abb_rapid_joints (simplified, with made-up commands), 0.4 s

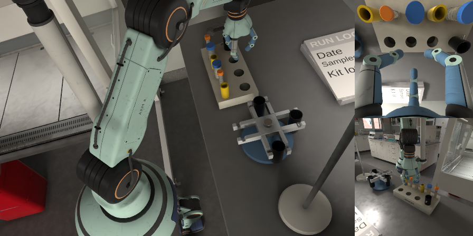R joints -47 38 76 -5 62 -13, 401 431 155, -1 0 -100, 47 88 0, 48, tips 0 -32 147, 28 16 147, -28 16 146. Torso joints 292. Base. Camera 242 -296 874, -11 57 -82, 97 -13 -22
MoveAbsJ [-46.6,37.9,75.8,-5.1,61.9,-13.3], v10, fine, tool0;
g_MoveTo 47.9;
Set_thumb [0.0,-32.1,146.8];
Set_index [27.7,16.1,146.6];
Set_middle [-27.5,15.7,146.5];
Set_torso [291.6];
Set_base [0.0,0.0,0.0];

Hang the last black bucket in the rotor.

MoveAbsJ [-52.8,51.5,51.7,-5.5,72.5,-7.9], v300, fine, tool0;
g_MoveTo 48.4;
Set_thumb [0.0,-32.0,146.8];
Set_index [27.8,16.0,146.5];
Set_middle [-27.1,16.3,146.4];
